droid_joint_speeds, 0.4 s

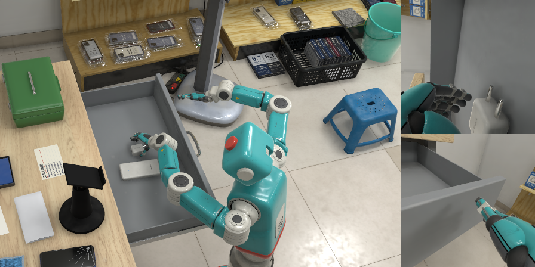R joints 131 83 -119 94 -79 40 -136, 432 -299 809, 23 57 -79, 92 -40 -2, 17, tips 37 68 49, 17 95 64, 3 96 73, -11 92 68, -26 81 56. L joints 98 -8 -94 50 44 -50 26, 523 -88 752, 42 25 -87, -72 68 -16, 55, tips 10 2 82, 14 -63 83, 3 -64 83, -8 -64 80, -18 -62 70. Torso joints 153. Camera -65 1132 2433, 19 -63 -76, -90 -42 12

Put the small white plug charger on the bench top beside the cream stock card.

[0.00, 0.00, 0.00, 0.00, 0.00, 0.00, 0.00, 0.74, 0.000, 0.000, 0.000, 0.000, 0.000, 0.000, 0.000, 0.000, 0.000, 0.000, 0.000, 0.000, 0.000, 0.000, 0.000, -0.05, -0.01, 0.00, -0.08, 0.01, 0.07, -0.05, 0.14, 0.000, 0.000, 0.000, 0.000, 0.000, 0.000, 0.000, 0.000, 0.000, 0.000, 0.000, 0.000, 0.000, 0.000, 0.000, 0.000]
